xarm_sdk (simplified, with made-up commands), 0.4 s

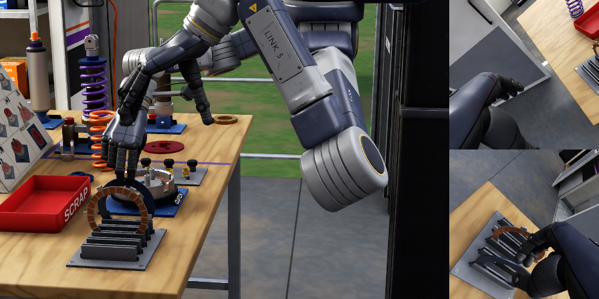R 457 73 123, 13 -1 -99, -1 100 -1, 14, tips 15 32 125, 23 61 125, 6 61 125, -10 40 66, -21 39 60. L 305 369 328, 0 0 -100, -100 0 0, 96, tips 15 12 123, 21 -106 124, 4 -106 125, -13 -107 122, -28 -104 102. Base. Camera 61 1433 603, 14 -95 -29, -99 -15 -1
right.set_servo_cartesian([457.1, 72.5, 123.1, -179.5, 7.6, -179.4])
right.set_gripper_position(125)
right.move_thumb(15.0, 32.4, 124.6)
right.move_index(23.5, 61.5, 125.2)
right.move_middle(6.0, 61.4, 124.9)
right.move_ring(-9.7, 40.1, 66.0)
right.move_little(-21.5, 38.9, 59.6)
left.set_servo_cartesian([304.8, 369.1, 328.4, 179.8, -0.2, -90.0])
left.set_gripper_position(850)
left.move_thumb(15.0, 12.0, 123.1)
left.move_index(21.1, -105.7, 124.2)
left.move_middle(4.0, -106.2, 125.3)
left.move_ring(-12.5, -106.9, 121.5)
left.move_little(-28.1, -104.4, 102.2)
base.move(0.0, 0.0, 0.0)

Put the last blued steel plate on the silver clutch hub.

right.set_servo_cartesian([458.4, 72.4, 121.8, -179.5, 7.6, -179.5])
right.set_gripper_position(44)
right.move_thumb(15.0, 38.4, 124.6)
right.move_index(23.5, 57.5, 125.2)
right.move_middle(6.0, 57.4, 124.9)
right.move_ring(-9.8, 40.1, 65.7)
right.move_little(-21.1, 39.4, 59.3)
left.set_servo_cartesian([304.8, 369.3, 328.1, 179.9, -0.1, -90.0])
